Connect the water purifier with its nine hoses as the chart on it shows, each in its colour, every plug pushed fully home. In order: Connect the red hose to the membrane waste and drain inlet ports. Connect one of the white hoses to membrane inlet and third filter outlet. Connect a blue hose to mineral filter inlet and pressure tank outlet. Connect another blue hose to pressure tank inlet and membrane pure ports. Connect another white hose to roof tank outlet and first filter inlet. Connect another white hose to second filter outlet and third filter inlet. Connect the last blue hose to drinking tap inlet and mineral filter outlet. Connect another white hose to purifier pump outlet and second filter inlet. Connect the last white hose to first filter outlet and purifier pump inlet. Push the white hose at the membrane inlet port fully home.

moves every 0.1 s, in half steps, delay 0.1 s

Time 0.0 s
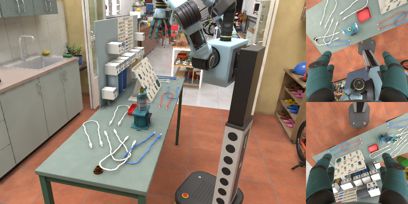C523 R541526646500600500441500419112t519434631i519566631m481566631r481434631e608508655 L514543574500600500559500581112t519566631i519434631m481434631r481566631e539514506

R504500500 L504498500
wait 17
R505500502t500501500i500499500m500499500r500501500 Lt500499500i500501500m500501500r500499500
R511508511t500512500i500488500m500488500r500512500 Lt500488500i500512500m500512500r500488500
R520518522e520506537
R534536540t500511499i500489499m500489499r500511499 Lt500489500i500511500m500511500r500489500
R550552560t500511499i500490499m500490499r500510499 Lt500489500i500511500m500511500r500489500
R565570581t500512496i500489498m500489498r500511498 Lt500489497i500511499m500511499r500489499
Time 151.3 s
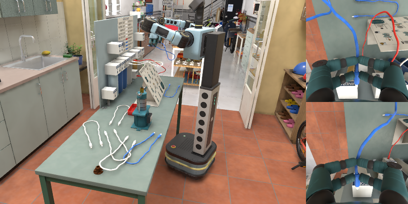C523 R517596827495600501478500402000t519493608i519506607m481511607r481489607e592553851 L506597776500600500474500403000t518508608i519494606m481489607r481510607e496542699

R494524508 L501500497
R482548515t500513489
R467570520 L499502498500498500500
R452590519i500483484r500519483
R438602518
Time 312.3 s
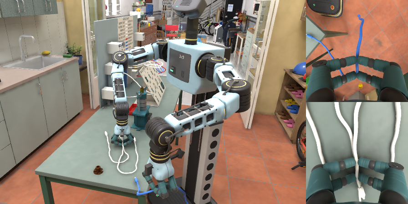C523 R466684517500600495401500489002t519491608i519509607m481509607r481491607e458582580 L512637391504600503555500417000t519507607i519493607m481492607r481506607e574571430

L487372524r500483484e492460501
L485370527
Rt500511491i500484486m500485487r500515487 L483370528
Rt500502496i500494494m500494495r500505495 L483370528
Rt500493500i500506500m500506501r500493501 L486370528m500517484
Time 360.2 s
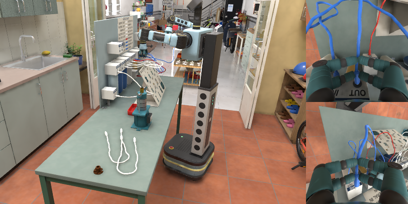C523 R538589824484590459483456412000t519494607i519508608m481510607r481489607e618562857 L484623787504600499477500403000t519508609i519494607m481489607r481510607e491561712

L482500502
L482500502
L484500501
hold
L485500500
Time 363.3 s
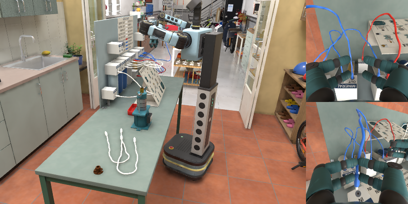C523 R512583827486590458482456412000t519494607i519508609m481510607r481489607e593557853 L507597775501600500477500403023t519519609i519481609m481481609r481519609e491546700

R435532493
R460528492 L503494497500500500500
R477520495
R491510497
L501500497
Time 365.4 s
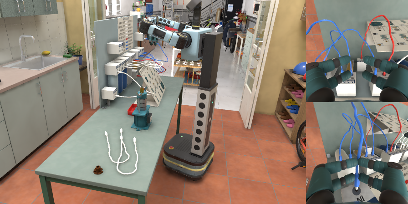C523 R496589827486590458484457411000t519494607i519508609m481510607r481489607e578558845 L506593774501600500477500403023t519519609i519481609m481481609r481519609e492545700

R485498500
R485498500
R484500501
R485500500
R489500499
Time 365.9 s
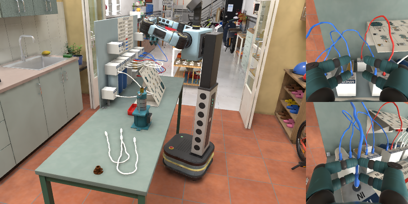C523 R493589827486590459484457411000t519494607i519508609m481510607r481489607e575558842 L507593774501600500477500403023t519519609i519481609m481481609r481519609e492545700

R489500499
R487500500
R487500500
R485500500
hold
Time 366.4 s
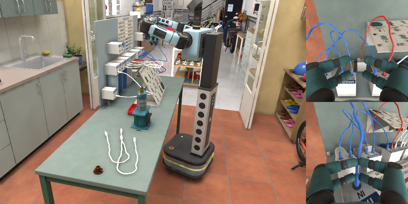C523 R492589828485590459484457411000t519494607i519508609m481510607r481489607e573558841 L507593774501600500477500403023t519519609i519481609m481481609r481519609e492545700

R487502500
R491502499
R491502499
R489502499
L496502499
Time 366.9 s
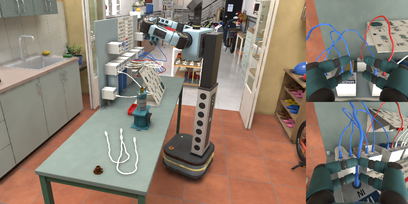C523 R491589828485590459484457411000t519494607i519508609m481510607r481489607e572558840 L507593774501600500477500403023t519519609i519481609m481481609r481519609e492545700

hold
hold
R499500496
R503500495t500506494i500487487m500487489r500514489
R505500494t500496500i500500496m500499498r500502498
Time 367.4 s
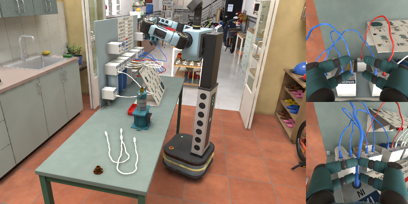C523 R491589828485590459484457411000t519494607i519508609m481510607r481489607e572558840 L507593774501600500477500403023t519519609i519481609m481481609r481519609e491545700

Rt500488502i500510500m500508502r500494502
R503500495t500486503i500512501m500509502r500492502
R503498495i500512501m500509502r500492502
R510492497t500496501i500506501m500505501r500495501
R521484500i500501500m500501500r500499500
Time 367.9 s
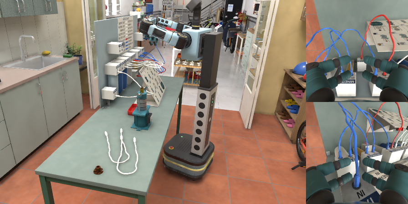C523 R491589827486590459484457411023t519480609i519520609m481519609r481481609e574558841 L506593774501600500477500403023t519519609i519481609m481481609r481519609e491545700

R544472501
R565462500500502500500
R584456499
R589454497
R580462495497502499500
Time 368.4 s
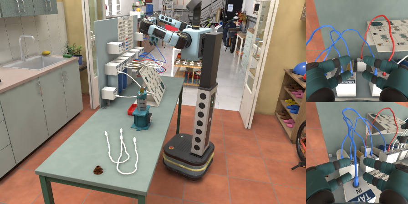C523 R502582828485590459484457411023t519480609i519520609m481520609r481481609e582557847 L506593774501600500477500403023t519519609i519481609m481481609r481519609e492545700

R561472495e544492520
R536484495
R518492496499500498500
hold
hold
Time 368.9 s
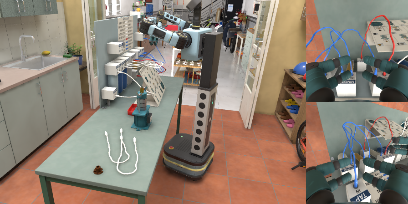C523 R512578827485590459482456412023t519480609i519519609m481520609r481481609e592556852 L506593775501600500477500403023t519519609i519481609m481481609r481519609e492545700

hold
hold
hold
hold
hold
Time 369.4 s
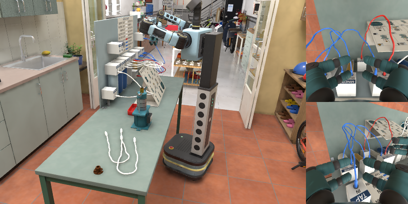C523 R512578827485590459482456412023t519480609i519519609m481520609r481481609e592556852 L506593774501600500477500403023t519519609i519481609m481481609r481519609e492545700

hold
hold
R506488498500508500500 L505484496500506500500
R511474496500516500500 L507466496500512500500
R517452493500530500500 L511436496500522500500
R523434486502544499500 L517410495500532500500
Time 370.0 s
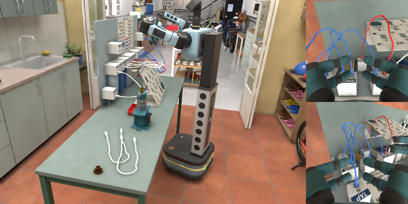C523 R513576828483590459479456413023t519480609i519519609m481520609r481481609e593555852 L507591774501600499474500403023t519519609i519481609m481481609r481519609e492544700

R527424479505560496500 L520386490500544500500
R531424467508570491500 L516372484500554500500e527446506
R529436453512576486500 L507380477500564500500e534434493
R525454442512580479500 L495400466499570498500e535430478
R520474431512580473500 L477432455497578499500e525450465
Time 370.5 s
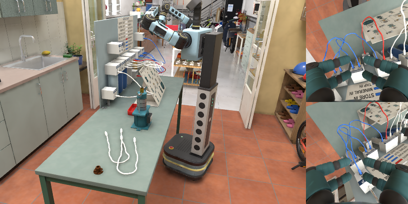C523 R518562823472592473442462428023t519480609i519519609m481520609r481481609e599548852 L509568773501600499444500417023t519519609i519481609m481481609r481519609e496535700

R516486424511580467500 L463458443497584499500e513470454
R515494422509578463500 L453480437497588499500e504486448
R514498424505576463500e451448451 L448492435497590499500e499496446
R514500431502566468500 L451498440496582499500e503496449
R513498443500556473500 L460500448496572501500e501498458
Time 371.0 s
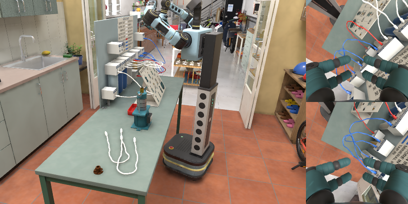C523 R522559809486599494405485472023t519480609i519519609m481520609r481481609e591536844 L502559762501600497406500465023t519519609i519481609m481481609r481519609e499528690

R512498458498542480500 L473500460496554501500e499502471
R510498474496530487500 L483498474498538501500e502500479
R506500486498516492500 L491498486498520501500
hold
hold
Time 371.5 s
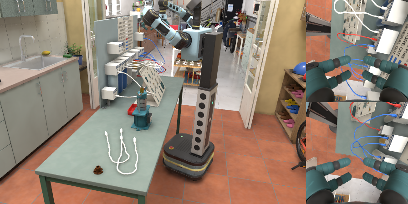C523 R524559800499600496400499502023t519480609i519519609m481520609r481481609e586532838 L495559753500600495400500503023t519519609i519481609m481481609r481519609e499528683

hold
hold
hold
R504500499
R504500501
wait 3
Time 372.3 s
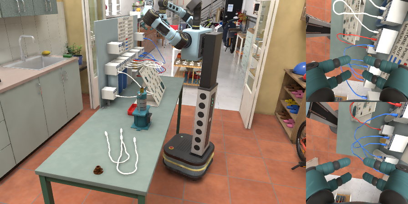C523 R524559800500600496400500503023t519480609i519519609m481520609r481481609e586532838 L495559753500600495400500504023t519519609i519481609m481481609r481519609e500528683

hold
B500503502
B501508506
L501500496 B502513510
R498500492500500500500 B503518514
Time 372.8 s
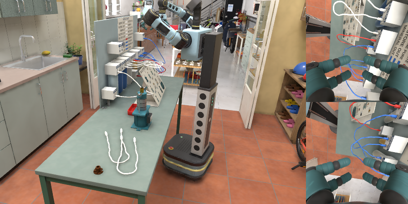C523 R523559798500600495400500502023t519480609i519519609m481520609r481481609e584532837 L494559751500600495400500503023t519519609i519481609m481481609r481519609e499528681

B503524518
B504529522
R500498494 B505534526
B505538529
B505543533
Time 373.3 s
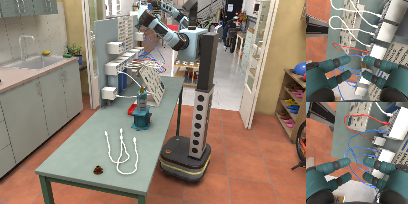C523 R507559779500600495400500493023t519480609i519519609m481520609r481481609e568532825 L483559730500600495400500494023t519519609i519481609m481481609r481519609e494528663

B505547536
B506551539
B507555541
B507558544
B506560546
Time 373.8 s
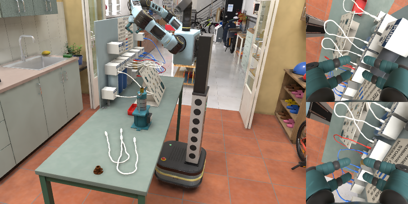C523 R485559743501600495402500479023t519480609i519519609m481520609r481481609e539532798 L468559691501600495402500480023t519519609i519481609m481481609r481519609e489528628

B506562548
B507565549
B508566550
B507567551
B507568552
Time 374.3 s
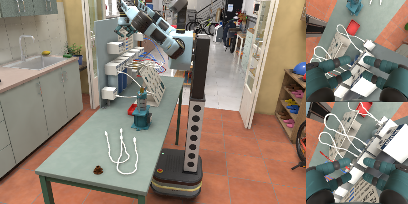C523 R463559686502600495409500460023t519480609i519519609m481520609r481481609e502532748 L456559632502600495408500461023t519519609i519481609m481481609r481519609e491528571

B507568552
B507567552
B507567551
B507566550
B507564549
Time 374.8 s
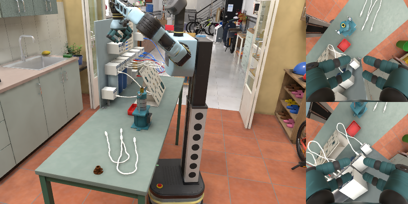C523 R453559635503600496417500444023t519480609i519519609m481520609r481481609e483532708 L457559580503600496416500445023t519519609i519481609m481481609r481519609e500528531

B507562547
B507560545
B506557543
B506553541
B506549538
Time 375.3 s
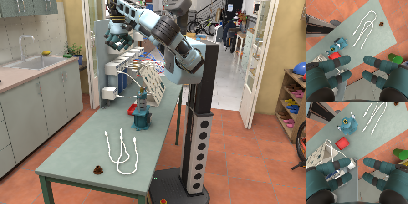C523 R453559584503600497428500431023t519480609i519519609m481520609r481481609e470532660 L466559530504600497427500431023t519519609i519481609m481481609r481519609e517528489

B506546535
B505542532
B505537528
B504532525
B504527521
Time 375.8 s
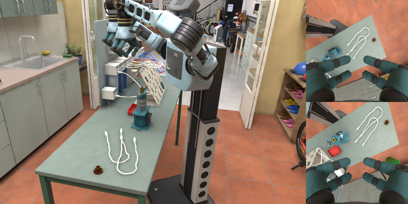C523 R458559548504600497437500422023t519480609i519519609m481520609r481481609e465532624 L477559497504600497436500423023t519519609i519481609m481481609r481519609e534528460

B503522517
B502517513
B502512509
B501506504
hold
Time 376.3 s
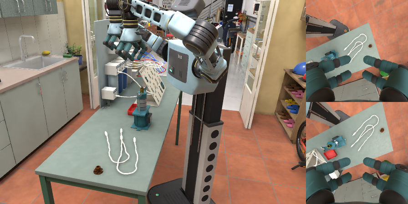C523 R461559533504600497441500419023t519480609i519519609m481520609r481481609e465532607 L484559483504600497440500420023t519519609i519481609m481481609r481519609e543528448

hold
hold
hold
hold
hold
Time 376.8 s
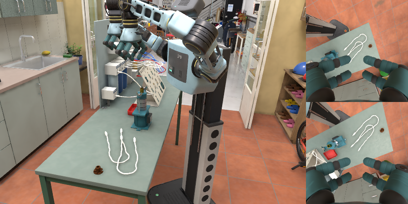C523 R461559534504600497441500419023t519480609i519519609m481520609r481481609e465532607 L483559484504600497440500420023t519519609i519481609m481481609r481519609e543528448

hold
hold
hold
R503512502500502500500 L503514502500504500500
R503530500500506500500 L503532500500508500500
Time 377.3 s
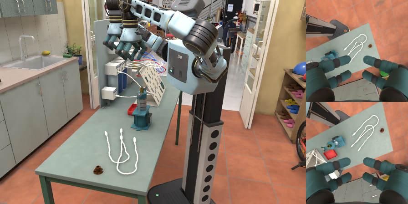C523 R461559534504600497441500419023t519480609i519519609m481520609r481481609e465532607 L483559484504600497440500420023t519519609i519481609m481481609r481519609e543528448

R503556500500512500500 L504564498500514500500
R504582498500518500500 L504592498500520500500e502534474
R504610498500524500500 L506622499500528500500e503546467
R504632498500530500500 L507644498500534500500e501554466
R505648496498534499500 L507658498500538500500e499562466
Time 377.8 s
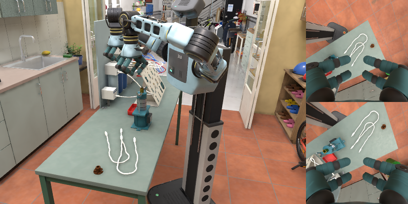C523 R461575533503600497432500427023t519480609i519519609m481520609r481481609e462536609 L484577483504600496430500429023t519519609i519481609m481481609r481519609e544534443

R505654496498534499500 L507664498502538501500e495564471
R507656498498534499500 L508666496502538501500e493564477
R507656498497534500500 L510668497502540501500e489564481
R507658498499536502500 L510668497499540502500e483568487
R507658498499536502500 L508668499499540502500e479566491
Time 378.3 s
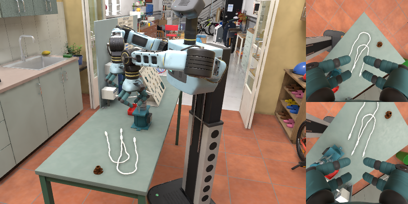C523 R462609532503600496415500447023t519480609i519519609m481520609r481481609e458547611 L485613482503600496412501452023t519519609i519481609m481481609r481519609e543547437

R505658496497534500500 L508666499499538502500e474566498
R505656496497534500500 L507662498500538503500e473568502
R504648498497532500500 L507646498500534503500e478562503
R506636499499530502500 L507626498500530503500e481558505
R504614498499526502500 L507596498500522503500e485542506
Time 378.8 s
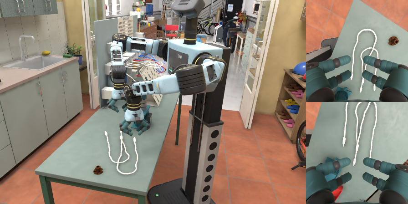C523 R463645531502600496404501472023t519480609i519519609m481520609r481481609e454563605 L486650482502600495402501480022t519519609i519481609m481481609r481519609e537563437

R504590498499520502500e498542476 L504566498500516503500
R501558498499514502500 L501536498
R502534501499508502500
R502516501
hold
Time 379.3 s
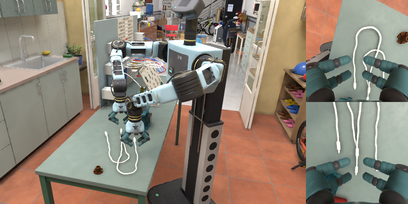C523 R463658531501600495402500482023t519480609i519519609m481520609r481481609e454569601 L486658481501600495401500487022t519519609i519481609m481481609r481519609e535567438

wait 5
R500498500
hold
hold
hold
R504512495
R504526488502502501500
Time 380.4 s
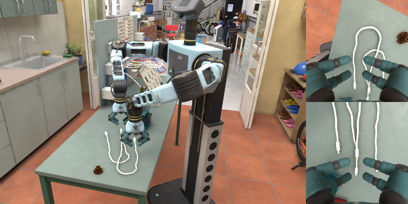C523 R463658530501600495402500482023t519480609i519519609m481520609r481481609e454569601 L486658481500600495401500487022t519519609i519481609m481481609r481519609e535567438

R506550476504502501500
R507568468504504501500
R506578466504502501500
R506580472e516550449
R505572484502500501500e516542459
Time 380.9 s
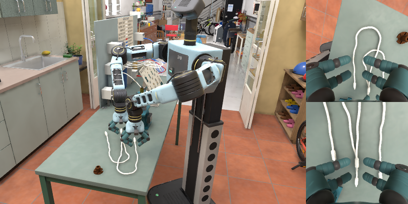C523 R464671525501600499401501484023t519480609i519519609m481520609r481481609e456576593 L486658481500600495401500487022t519519609i519481609m481481609r481519609e535567438

R505562494
R503546500
R502530501t500505500i500495500m500495500r500505500
hold
R502506501t500505500i500495500m500495500r500505500
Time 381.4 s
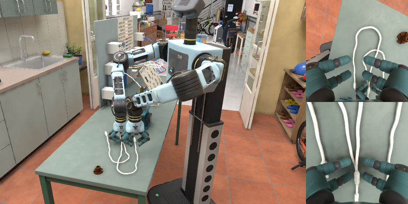C523 R464682523501600499401500484018t519483609i519517609m481517609r481483609e458584587 L486658481500600495401500487022t519519609i519481609m481481609r481519609e535566438

Rt500505500i500495500m500495500r500505500
Rt500505500i500495500m500495500r500505500
Rt500505500i500495500m500495500r500505500
Rt500505500i500495500m500501500r500499500
Rt500505500i500495500
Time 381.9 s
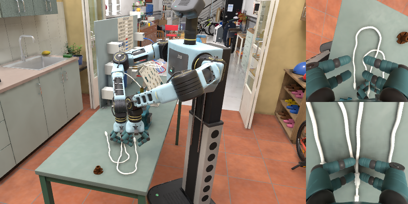C523 R464682523500600499401500484002t519491609i519509609m481512610r481488610e459584587 L486658481500600495401500487022t519519609i519481609m481481609r481519609e535566438

R500500503t500505500i500495500m500501499
Rt500501499i500498499m500495498r500505498
Rt500506494i500490491m500486492r500514492
Rt500511489i500483483m500480484r500520484
Rt500513486i500480479m500479480r500521480
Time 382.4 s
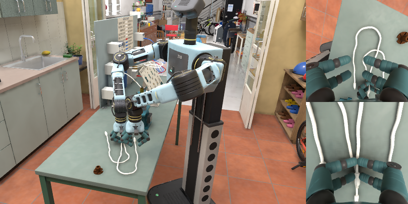C523 R464682523500600499401500484000t519494609i519507609m481511609r481489609e458584587 L486658481500600495401500487022t519519609i519481609m481481609r481519609e535566438

R502490501t500512489i500483483m500481484r500518484
R502480501t500510491i500485487m500484487r500516487
R502464501t500508493i500488490m500487490r500513490
R497450500t500507494i500490492m500489492r500511492 L502498504
R487436497t500505497i500493495m500492495r500508495 L501498516
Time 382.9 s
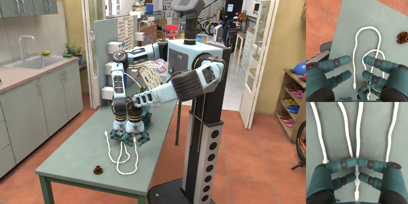C523 R464679523500600499401500483000t519494609i519507609m481510609r481490609e458583588 L486658481500600495401500487022t519519609i519481609m481481609r481519609e535566438

R472430494t500503498i500496497m500495497r500505497 L501498531
R453432489m500495497r500504497e494464501 L499500560
R433438481i500496497 L495500588
R417446476 L492500618
R407454473 L491500639498502499500
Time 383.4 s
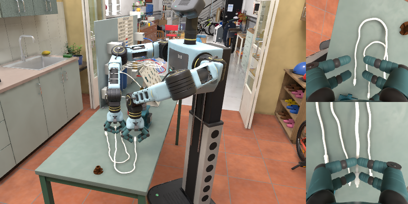C523 R455665520500600499401500484000t519494609i519507609m481511610r481489609e456575589 L485658492500600495401500487022t519519609i519481609m481481609r481519609e530567441

R410462476 L492498648
R422470480 L491500645
R443476486 L493498624
R463484489 L495498598
R479490494 L497498566
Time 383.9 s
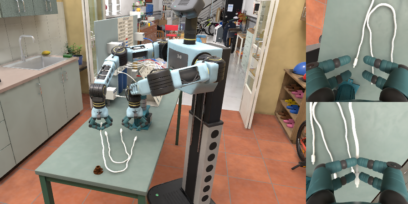C523 R438658516501600499401501484000t519494609i519507609m481511610r481489609e457575585 L483658521501600494401501487022t519519609i519481609m481481609r481519609e513572459

L499500540
hold
hold
R503498500
hold
hold
